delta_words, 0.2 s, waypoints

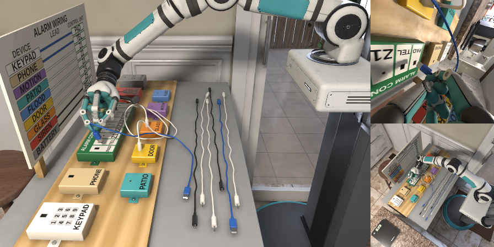R -263 430 746, -7 53 -84, -60 -70 -39, 17, tips 0 32 88, 5 5 142, -2 -8 126, -8 6 144, 17 5 105. Base. Camera 1377, -1 49 87, 100 1 0

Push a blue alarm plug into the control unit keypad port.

R right 0 tipaway 0 open 1t500496512i488507489m491493486r510491491l503502489 B500500500
